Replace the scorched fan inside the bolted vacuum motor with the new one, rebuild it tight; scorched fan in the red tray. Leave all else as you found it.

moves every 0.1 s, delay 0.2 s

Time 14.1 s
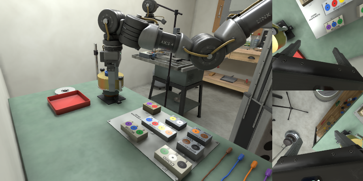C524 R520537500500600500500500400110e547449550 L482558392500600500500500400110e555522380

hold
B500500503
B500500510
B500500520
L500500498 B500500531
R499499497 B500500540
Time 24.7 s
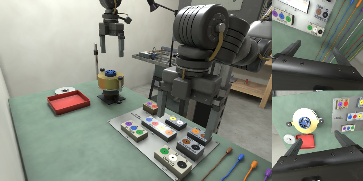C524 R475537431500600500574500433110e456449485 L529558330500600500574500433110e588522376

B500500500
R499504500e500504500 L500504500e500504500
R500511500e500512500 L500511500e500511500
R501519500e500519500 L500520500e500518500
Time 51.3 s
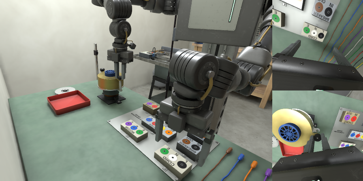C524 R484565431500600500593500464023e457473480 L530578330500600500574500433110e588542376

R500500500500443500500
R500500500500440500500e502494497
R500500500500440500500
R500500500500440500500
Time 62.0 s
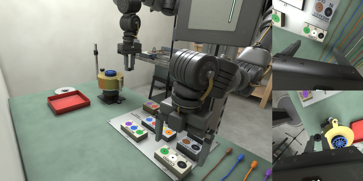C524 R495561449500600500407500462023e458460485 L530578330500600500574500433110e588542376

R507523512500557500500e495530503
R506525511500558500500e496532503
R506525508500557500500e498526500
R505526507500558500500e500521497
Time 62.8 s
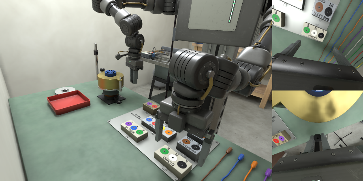C524 R500582456500600500471500596023e456482486 L530578330500600500574500433110e588542376

R501527502500544500500
R501526500500530500500
R501524500500516500500
R501518500500506500500
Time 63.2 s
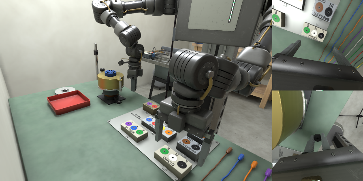C524 R501594457500600500533500594023e457493487 L530578330500600500574500433110e588542376

R500511501
R500505500
hold
hold
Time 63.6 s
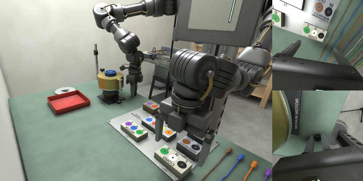C524 R501599457500600500538500592023e458497487 L530578330500600500574500433110e588542376

hold
R500501500500500500519
hold
hold
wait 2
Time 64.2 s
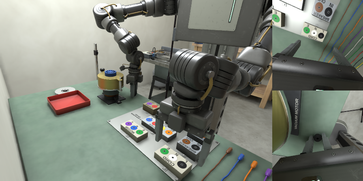C524 R501599457500600500538500592041e458498487 L530578330500600500574500433110e588542376

hold
R501496500
R500490500
R500479500500502500500e496482499
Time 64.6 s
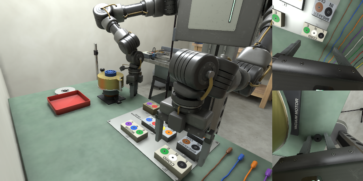C524 R501599457500600500538500592042e458497487 L530578330500600500574500433110e588542376

R499465500500507500500e496471498
R497453500500514500500e495462502
R494444501500523500500e494454508
R489441503500533500500e497449515
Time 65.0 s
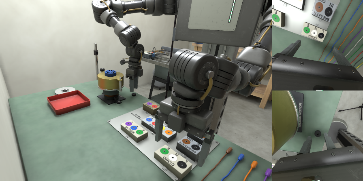C524 R500585457500600500548500588042e456486487 L529578330500600500574500433110e588542376

R483442504500542500500
R474446504500549500500
R464454506501553499500
R455467508501552499500
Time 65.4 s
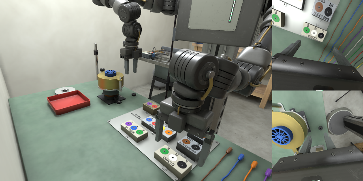C524 R493561459500600499588501547042e455466498 L530578330500600500574500433110e588542376

R447481509500550500500e504489543
R444498510500543500500
R444513509500534500500
R453525508501524500500
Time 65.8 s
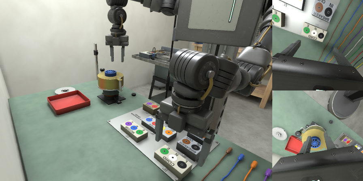C524 R472552462500600499597500478042e456461516 L530578330500600500574500433110e588542376

R466530506501515501500
R481528503500507501500
R493520501
R499511500
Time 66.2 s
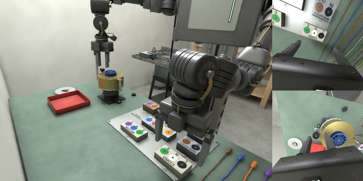C524 R457563464501600500589499454042e455468519 L529578330500600500574500433110e588542376

R501504500
hold
hold
hold
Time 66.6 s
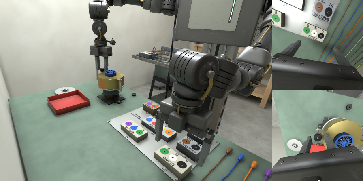C524 R456566465500600500589500454042e455470519 L530578330500600500574500433110e588542376

R500500500500500500460
R500499500500500500460
R501499500500500500460
hold
R500500500
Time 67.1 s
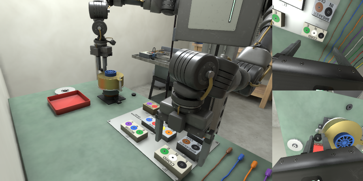C524 R456566464500600500589500454023e455470519 L530578330500600500574500433110e588542376

hold
R500500500500490500500
R500500500500473500500e500495499
R500500500500457500500
R500500500500446500500
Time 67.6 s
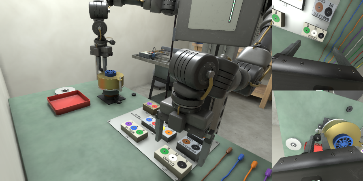C524 R456566464500600500595500470023e455469518 L530578330500600500574500433110e588542376

R500500500500441500500e500505501
R500500500500441500500
R500500500500440500500
R500500500500440500500e500495498
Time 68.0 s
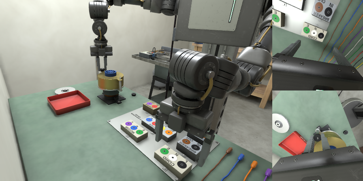C524 R457566464500600500587500549023e455470518 L530578330500600500574500433110e588542376

R500500500500440500500
R500500500500440500500
R500500500500440500500e500504502
R499500500500440500500
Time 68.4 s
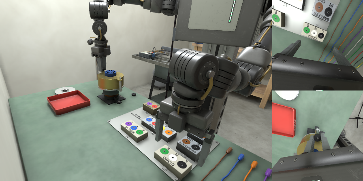C524 R457566464500600500518500598023e455468518 L530578330500600500574500433110e588542376

R500500500500440500500
R500500500500440500500
R500500500500441500500e500495499
R500500500500441500500e500500500
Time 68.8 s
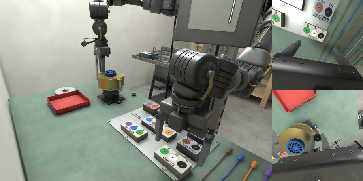C524 R457566465500600500436500576023e455469518 L530578330500600500574500433110e588542376

R500500499500440500500
R500500499500439500500
R500500499500440500500
R500500500500440500500
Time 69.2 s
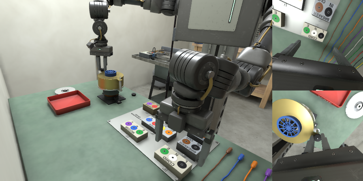C524 R456566465500600500400500500023e455469518 L530578330500600500574500433110e588542376

R500500500500440500500
R500500500500440500500
R500500500500444500500
R500500500500449500500
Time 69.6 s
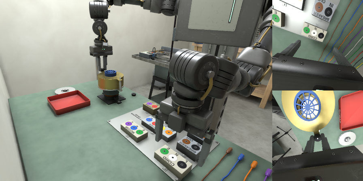C524 R456566465500600500436500423023e455469519 L530578330500600500574500433110e588542376

R500500500500463500500
R500500500500482500500
hold
hold
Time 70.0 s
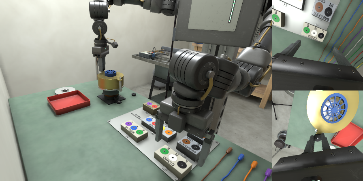C524 R456566464500600500484500401023e455468518 L530578330500600500574500433110e588542376

R500500500500500500511
hold
hold
hold
R501499499500503500500
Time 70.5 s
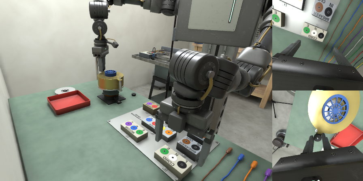C524 R456566465500600500485500401034e455468518 L530578330500600500574500433110e588542376

R501499499500518500500
R500500500500536500500
R500500501500550500500
R500500501500556500500
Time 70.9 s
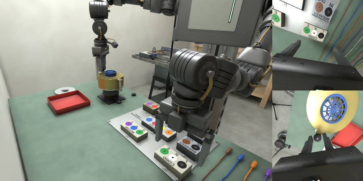C524 R457566464500600500467500405034e455469519 L530578330500600500574500433110e588542376

R500500500500559500500
R500500500500560500500e500503499
R501500500500560500500
R501500500500560500500
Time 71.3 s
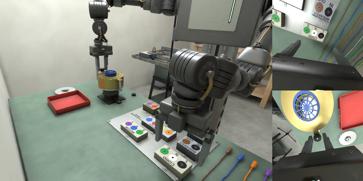C524 R456566464500600500408500460034e455471519 L529578330500600500574500433110e588542376

R501500500500560500500e500503500
R500500500500560500500
R500499500500560500500
R500500501500561500500e500501502
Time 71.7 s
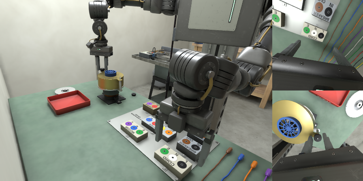C524 R457566464500600500410500544034e455472520 L530578330500600500574500433110e588542376

R500500500500560500500
R501500500500559500500
R501500500500559500500
R500500499500560500500e500503500
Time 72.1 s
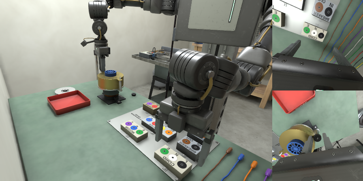C524 R456566464500600500478500598034e455474520 L530578330500600500574500433110e588542376

R500500500500560500500
R500499500500560500500
R500500500500560500500e500502501
R500500500500560500500e500494498
